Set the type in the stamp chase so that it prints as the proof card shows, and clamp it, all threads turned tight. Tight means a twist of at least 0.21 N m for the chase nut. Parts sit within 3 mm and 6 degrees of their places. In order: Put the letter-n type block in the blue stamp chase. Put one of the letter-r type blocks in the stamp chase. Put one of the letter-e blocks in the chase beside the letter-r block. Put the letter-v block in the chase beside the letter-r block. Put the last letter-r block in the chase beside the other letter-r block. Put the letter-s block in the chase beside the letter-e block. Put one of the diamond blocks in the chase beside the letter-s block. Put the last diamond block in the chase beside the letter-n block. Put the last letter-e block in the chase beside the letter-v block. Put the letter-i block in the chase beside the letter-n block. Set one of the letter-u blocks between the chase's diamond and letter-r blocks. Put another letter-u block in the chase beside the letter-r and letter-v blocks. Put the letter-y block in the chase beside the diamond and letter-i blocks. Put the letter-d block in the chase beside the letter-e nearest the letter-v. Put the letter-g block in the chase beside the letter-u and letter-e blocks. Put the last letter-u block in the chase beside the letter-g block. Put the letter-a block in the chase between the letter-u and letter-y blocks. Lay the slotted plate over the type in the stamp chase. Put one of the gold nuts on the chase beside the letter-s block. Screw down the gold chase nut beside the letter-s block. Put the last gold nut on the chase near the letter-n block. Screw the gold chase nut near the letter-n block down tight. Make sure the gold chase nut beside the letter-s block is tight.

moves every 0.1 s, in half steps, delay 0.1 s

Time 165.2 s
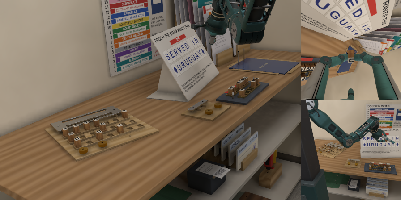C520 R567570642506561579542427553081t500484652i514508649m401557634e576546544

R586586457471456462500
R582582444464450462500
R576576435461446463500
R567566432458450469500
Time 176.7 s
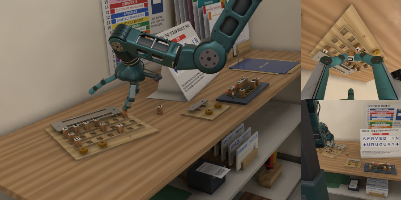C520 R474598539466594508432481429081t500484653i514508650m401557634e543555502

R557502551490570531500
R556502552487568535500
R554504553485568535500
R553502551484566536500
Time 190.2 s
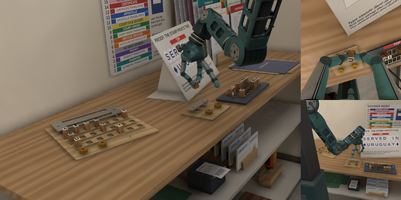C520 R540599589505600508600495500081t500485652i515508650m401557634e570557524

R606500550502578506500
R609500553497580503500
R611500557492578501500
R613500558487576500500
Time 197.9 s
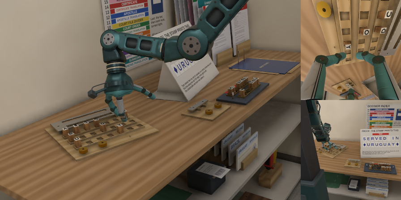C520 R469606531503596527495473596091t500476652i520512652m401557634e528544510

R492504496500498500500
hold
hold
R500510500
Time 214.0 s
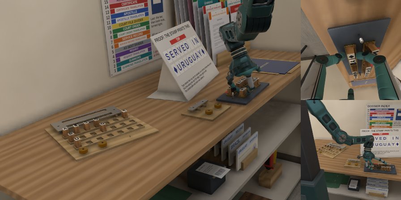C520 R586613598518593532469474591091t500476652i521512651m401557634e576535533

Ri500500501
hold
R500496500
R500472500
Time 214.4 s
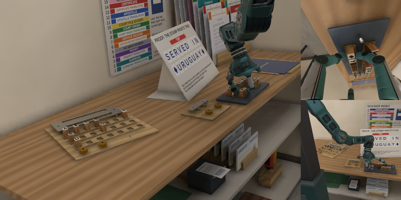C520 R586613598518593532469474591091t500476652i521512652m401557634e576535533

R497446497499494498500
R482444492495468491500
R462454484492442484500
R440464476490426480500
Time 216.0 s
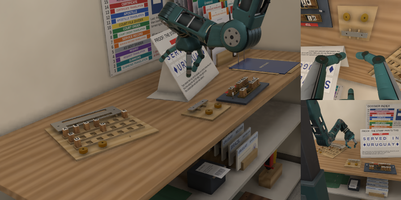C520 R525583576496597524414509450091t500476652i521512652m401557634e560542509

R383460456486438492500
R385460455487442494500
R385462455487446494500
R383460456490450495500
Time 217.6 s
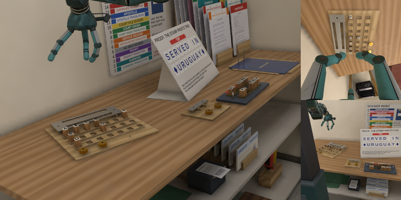C520 R442558545496600497507498400091t500476652i521512652m401557634e509504511

R501500502
hold
R501506502e501506502
R500516500e500516500
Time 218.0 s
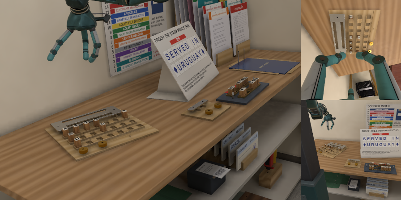C520 R442558545495600498506498400091t500476652i521512652m401557634e509504511

R500528500e500528500
R500538500e500538500
R500548500e500542500
R500550500e500542500
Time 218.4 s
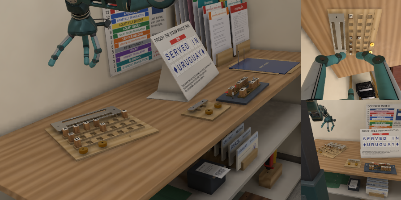C520 R442563545495600498506498400091t500476652i521512652m401557634e509509510

R500548500e500542500
R500544500e500542500
R500540500e500542500
R500540500e500542500
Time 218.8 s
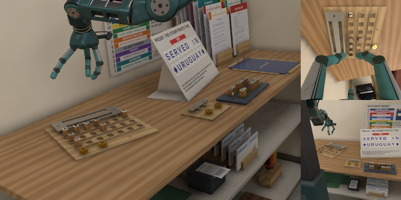C520 R442573545495600498506498400091t500476652i521512652m401557634e509518510

R500540500e500542500
R500542500e500542500
R500542500e500542500
R500540500e500542500
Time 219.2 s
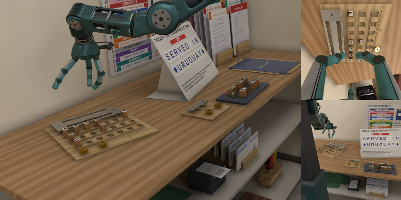C520 R442582545495600498506498400091t500476652i521512652m401557634e509527510

R500540500e500542500
R500542500e500542500
R500542500e500542500
R500542500e500542500
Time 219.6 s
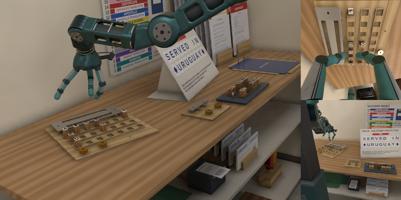C520 R442591545495600498506498400091t500476652i521512652m401557634e509536510

R500540500e500542500
R500542500e500542500
R500540500e500542500
R500538500e500542500
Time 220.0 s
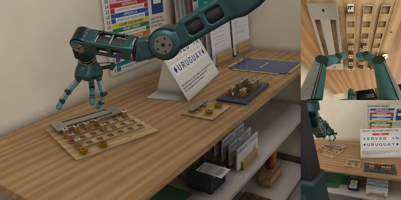C520 R442601545495600498506498400091t500476652i521512652m401557634e509547510

R501530502e500542500
R500518500e500530500
R500508500
hold
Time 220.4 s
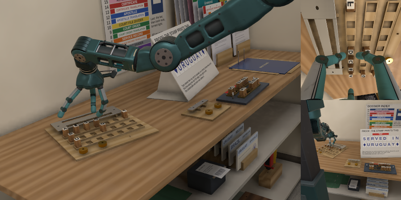C520 R442606545495600498506498400091t500476652i521512652m401557634e509553511

hold
hold
hold
R503510501
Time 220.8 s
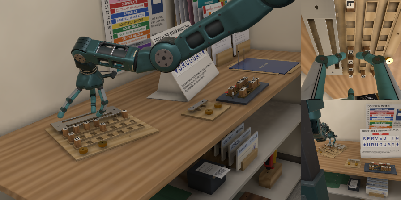C520 R442606545495600498506498400091t500476652i521512652m401557634e509553511

R503520501497498499500
R503528501
R501528502
R500526500
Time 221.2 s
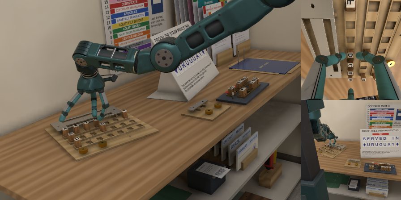C520 R442610545496600496507497400091t500476652i521512652m401557634e509553511

R500520500
R500512500
R500506500
hold
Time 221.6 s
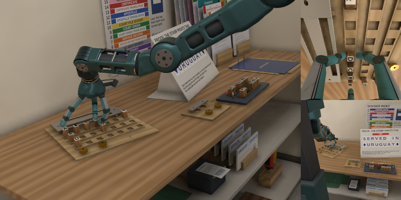C520 R442614545496600496507497400091t500476652i521512652m401557634e509553511

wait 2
Rt500505500i497498500
Rt500507499i493496497
Rt500507499i493496497
Rt500508498i493496497
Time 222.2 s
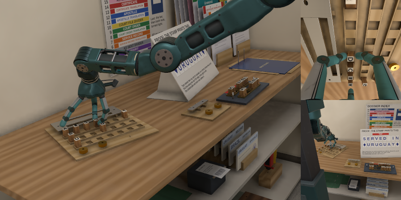C520 R442614545496600496507497400087t500480652i518510652m401557634e509553511

Rt500508498i493496496
hold
Rt500507498
Rt500508498
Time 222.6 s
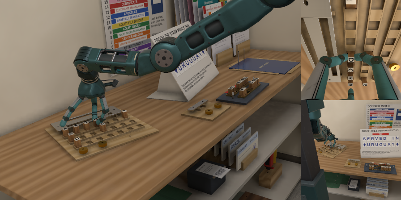C520 R442614545496600497507497400081t500484652i515508650m401557634e509553511

hold
hold
hold
R501472497
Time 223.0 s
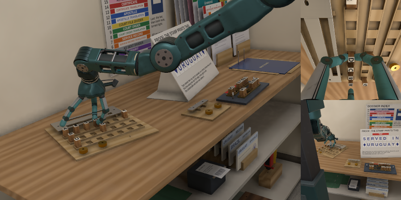C520 R442614545496600497507497400081t500485653i515509650m401557634e509553511

R499446498500504500500
R496444501499528509500
R491464505496552518500
R488480507494568524500
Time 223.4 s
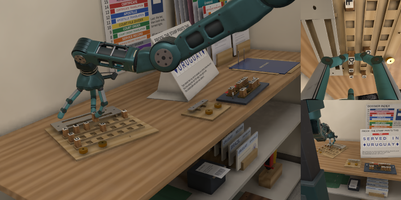C520 R442606545493600497500497400081t500486653i516509650m401557634e509552511

R486488507492574524500
R486490507492576524500
R485490506493576526500
R485488506493574526500
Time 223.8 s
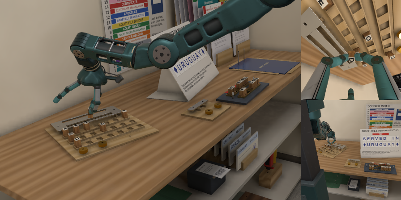C520 R438602547472596502446486417080t500486652i515509650m401557634e508549512

R485488506491574527500
R484484508484572532500
R485482510479568536500
R486480514475566537500
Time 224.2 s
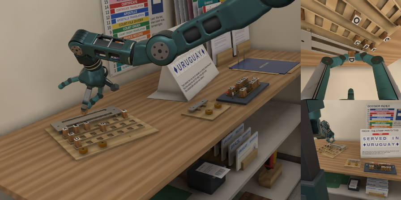C520 R434599548456589514417466456080t500487652i515509650m401557634e508549513

R489478515473564538500
R493478515470564539500
R497478516467562538500
R501478519463560539500
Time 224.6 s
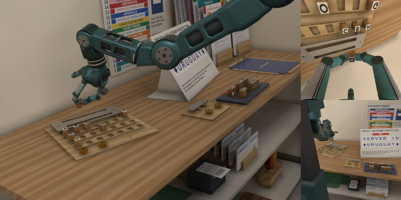C520 R432595551443579521419442499080t500487652i515509650m401557634e511553516

R508478522461560538500
R516482526458558537500
R522484526458558535500
R529488527454556532500
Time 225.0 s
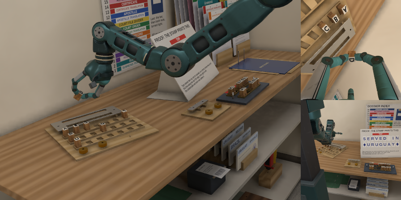C520 R434590557432567530453429552080t500487652i515509650m401557634e521563521

R535492530452556531500
R542496531451556529500
R550498531450558527500
R557500532451558523500
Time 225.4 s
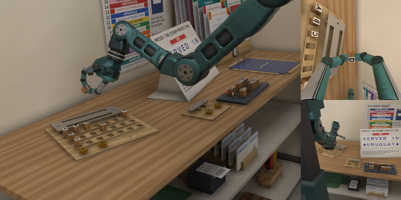C520 R442588563432563536496447585080t500487652i515509650m401557634e532571524

R561502533450558521500
R568504532451560516500
R574504532452560514500
R583502533451562512500
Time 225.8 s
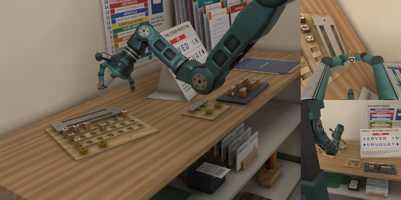C520 R453589568438567541535477591080t500487652i515509650m401557634e540577524

R587502534452564509500
R592502534455566506500
R595504533458568503500
R600504533459570498500
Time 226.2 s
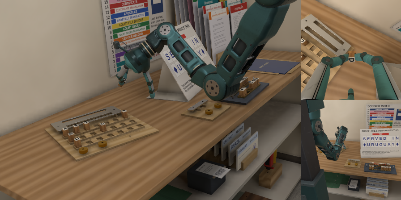C520 R472589575452577542573510567080t500487652i515509650m401557634e550583522

R605502536461570498500
R610504538463572497500
R617504538466572494500
R619504539467572493500
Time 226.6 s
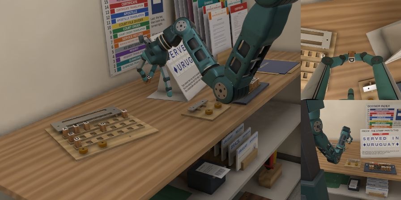C520 R495590582472589537596523518080t500487652i515509650m401557634e557585522

R622504540471572492500
R622504542475568490500
R621504544478564491500
R623506548480560492500
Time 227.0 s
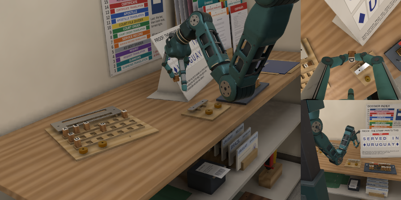C520 R521591589492596526592517465080t500487652i515509650m401557634e563585526

R623506548482556492500
R621504551485552493500
R620506551487548494500
R618508554490544495500
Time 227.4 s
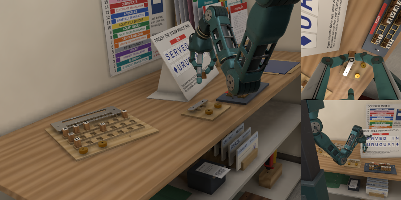C520 R547592598504599513570507429080t500487652i516509650m401557634e569583532

R616514553492538496500
R601526548495532498500
R580536538497524497500
R544528522499514498500
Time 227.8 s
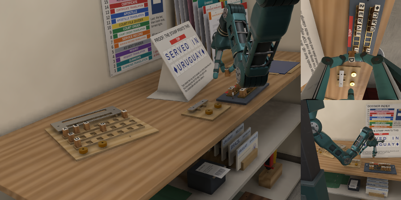C520 R571596608508600504548500412080t500487652i516509650m401557634e578580539

R515512507
hold
hold
hold
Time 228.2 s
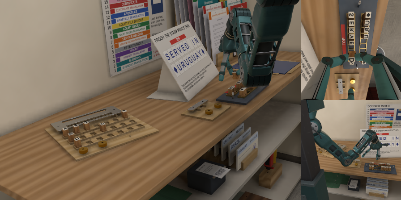C520 R577599610508600503542499409080t500487652i516509650m401557634e580580539

hold
R506518504500504500500
R511536507500508500500
R510530505
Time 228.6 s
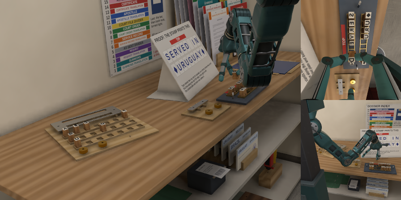C520 R578602611509600503540499408080t500487652i516509650m401557634e580581537

R504510500500502500500
R500500500
hold
R498502501
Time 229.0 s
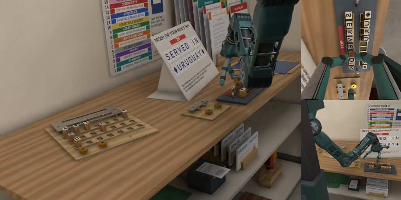C520 R578604611509600503539499408080t500487652i516509650m401557634e580581537

R500508504497506503500
R500516506496512506500
R501520504
R501524502499504503500
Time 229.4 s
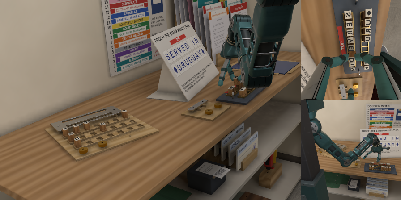C520 R578606612506600501534498406080t500487652i516509650m401557634e580581537

R500522500
R499518498
R500512500
R498508501
